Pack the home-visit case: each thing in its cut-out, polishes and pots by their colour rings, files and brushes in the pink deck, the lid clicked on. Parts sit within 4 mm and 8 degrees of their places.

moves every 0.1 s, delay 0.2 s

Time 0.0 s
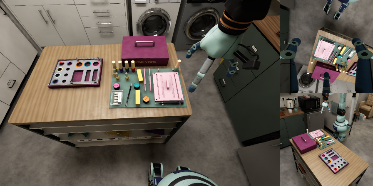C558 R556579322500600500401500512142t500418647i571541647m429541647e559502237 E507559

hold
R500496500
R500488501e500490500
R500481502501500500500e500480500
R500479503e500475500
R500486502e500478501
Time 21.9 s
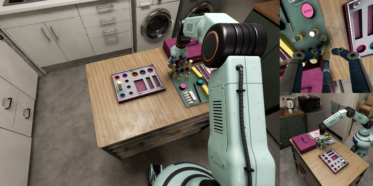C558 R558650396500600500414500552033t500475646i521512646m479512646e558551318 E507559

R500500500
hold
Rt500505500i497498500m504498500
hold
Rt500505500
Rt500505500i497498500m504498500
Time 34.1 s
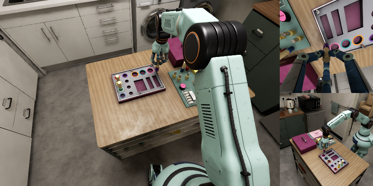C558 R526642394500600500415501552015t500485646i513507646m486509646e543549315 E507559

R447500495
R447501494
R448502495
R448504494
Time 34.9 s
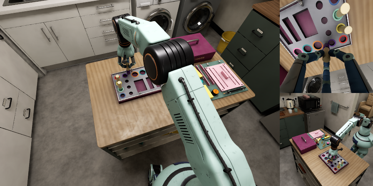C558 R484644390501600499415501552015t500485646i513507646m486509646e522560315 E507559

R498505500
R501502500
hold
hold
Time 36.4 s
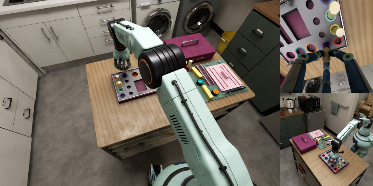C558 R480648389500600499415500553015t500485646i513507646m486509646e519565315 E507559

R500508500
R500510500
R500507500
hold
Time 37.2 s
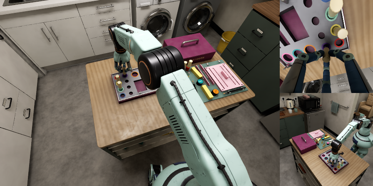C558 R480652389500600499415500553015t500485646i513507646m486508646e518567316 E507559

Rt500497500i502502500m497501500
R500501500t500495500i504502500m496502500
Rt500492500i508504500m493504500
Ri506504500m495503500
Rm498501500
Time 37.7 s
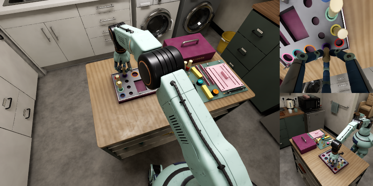C558 R480652389500600499415500553023t500481646i516509647m482510646e518567315 E507559

R500498500t500499500i501501500
R500491500
R501482500
R509476501
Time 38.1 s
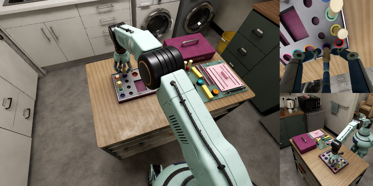C558 R480652389500600499415500553033t500475646i521512647m479512646e518567315 E507559

R521475502
R536482505500501500500
R548492507500502500500
R553498507500502499500
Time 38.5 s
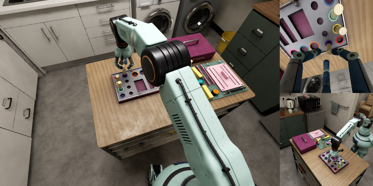C558 R486641390500600500415500553033t500475647i521512647m479512646e524558314 E507559

R554499507500503499500
R554499506500503500500
R554500506500503500500
R553500507500503499500
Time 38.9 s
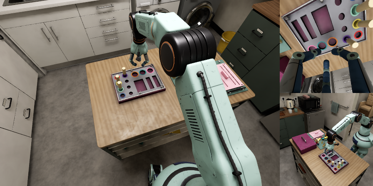C558 R509640393500600500417500556033t500475647i521512647m479512646e536551315 E507559

R553501507500504499500
R554501507500504500500
R554501506500503500500
R553501506500503499500
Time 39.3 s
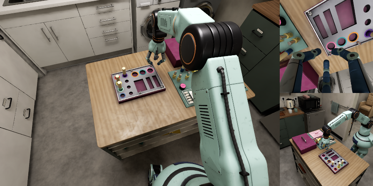C558 R530640396500600500420500560033t500475647i521512647m479512646e545549316 E507559

R553501507500503499500
R553501507500503499500
R552501506
R544501505500501500500
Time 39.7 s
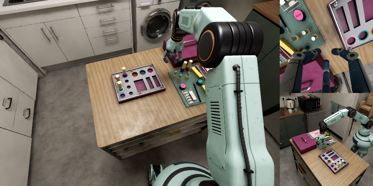C558 R554641399500600500423500563033t500475647i521512647m479512646e556550317 E507559

R534501504500501500500
R521501503
R511501502
hold
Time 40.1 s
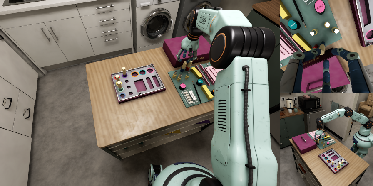C558 R575641402500600500424500565033t500475647i521512647m479512646e566555319 E507559

hold
hold
hold
hold
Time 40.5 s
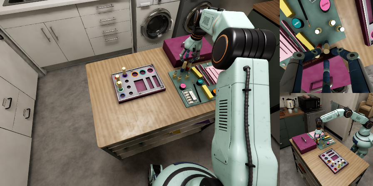C558 R576641402500600500424500565033t500475647i521512647m479512646e567555319 E507559

R500505500
R500511500500501500500
R500516500
R499518500
R500516500
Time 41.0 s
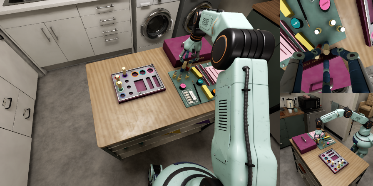C558 R576645402500600500425500566033t500475647i521512647m479512646e567557320 E507559

R500511500
R500505500
hold
hold
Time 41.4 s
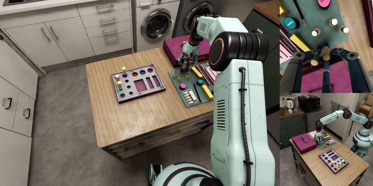C558 R576650402500600500425500566033t500475647i521512647m479512646e567559321 E507559

hold
Rt500505500i496497500m503498500
hold
Rt500505500i496497500m503498500
Rt500505500i495498500m503498500
Rt500505500i495498500m503498500
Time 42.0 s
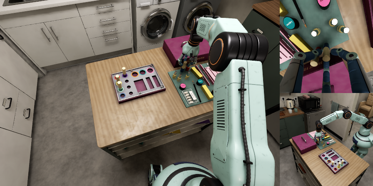C558 R576651402500600500425500566027t500479647i519511647m481511646e567559321 E507559

Rt500505500i495498500m504498500
Rt500501500i498498500m504498500
Rt500505497i493496496m506497497
Rt500511494i486492491m513493492
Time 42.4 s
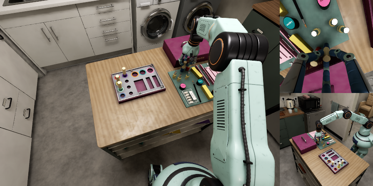C558 R576651402500600500425500566019t500484647i514509647m484509647e567559321 E507559

Rt500516492i480489488m518490489
R500495500t500514493i482489489
R500487500
R497476498
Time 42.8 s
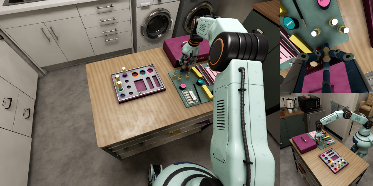C558 R576651402500600500425500566016t500485646i513508646m485509646e567559321 E507559

R492465496
R481463491
R467470483500501500500
R457479478500502500500
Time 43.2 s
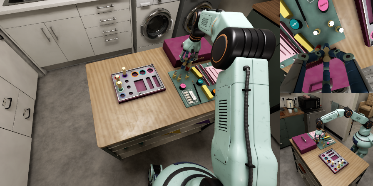C558 R574641401500600500425500566015t500485646i513508646m485509646e566553319 E507559

R454485477
R454489477499502500500
R454492477499503500500
R453494476499503501500
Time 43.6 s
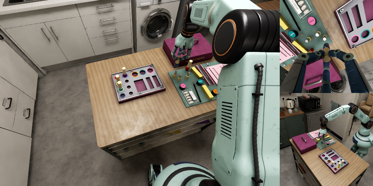C558 R558631392500600501426500567015t500485646i513508646m485509646e558539311 E507559

R452496475500503501500
R452498475500503500500
R452499476499503500500
R452501476499503501500
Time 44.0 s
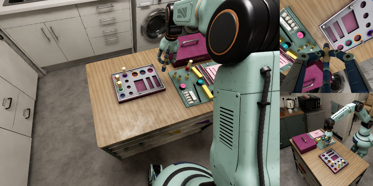C558 R534628380501600501430500571015t500485646i513508646m485509646e547530301 E507559

R452502476500503501500
R453503476500503501500
R454506476499503501500
R453509476499503500500
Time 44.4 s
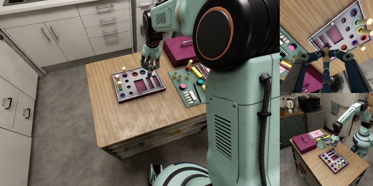C558 R513628369500600501433500574015t500485646i513508646m485509646e538527296 E507559

R453511476500502500500
R455514477500502501500
R457519478500502501500
R465523483
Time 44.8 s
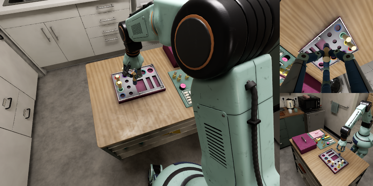C558 R492633359501600501436500577015t500485646i513508646m485509646e528528293 E507559

R477526489
R488522494500501501500
R496514497i483490489m517489489
R500506499
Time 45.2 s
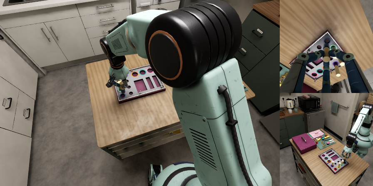C558 R479643352501600500438500578015t500485646i513508646m485509646e521532294 E507559

hold
hold
R500500501
hold
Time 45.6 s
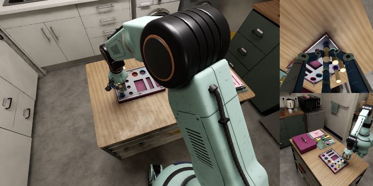C558 R479646352500600500438500579015t500485646i513508646m485508646e521533295 E507559

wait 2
R500501499
R501502498
R501503498
R500504499
R500504500
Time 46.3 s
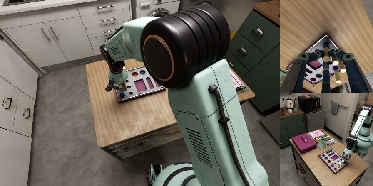C558 R479646351500600500438500579015t500485646i513508646m485508646e521533295 E507559

R500503500
R500504500
R500506500
R500510500
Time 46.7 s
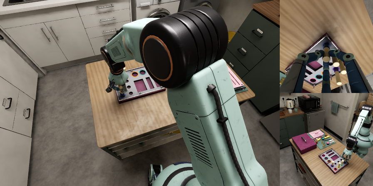C558 R479648351500600500438500579015t500485646i513508646m485508645e521534295 E507559

R500514500i484491491m517491491
R500514501i483490490m517492491
hold
hold
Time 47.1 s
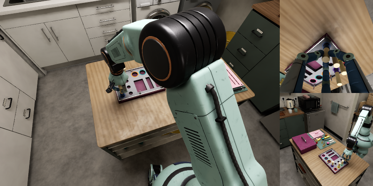C558 R479649351500600501438499579015t500484646i512506645m486507644e519535297 E507559

hold
R499501502497500498500
R498495503494500496500
R498493503495500496500
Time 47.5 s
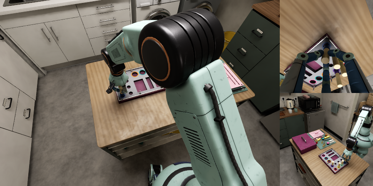C558 R479650351500600501438499579015t500484646i513505645m486507644e520535296 E507559

R499492501497500498500
R500495500
hold
hold
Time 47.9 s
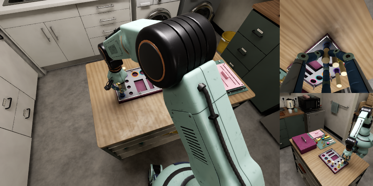C558 R479647351504600494438508578015t500484646i513506645m486508645e519537297 E507559

hold
hold
R499502500
R499503501
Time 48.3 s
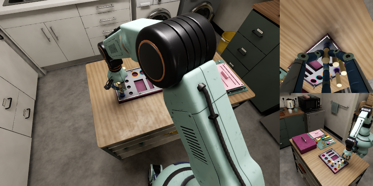C558 R479647352504600494438508578015t500484646i513506645m486508645e519537297 E507559

R499504501
R500504500
R500504499
R500504500
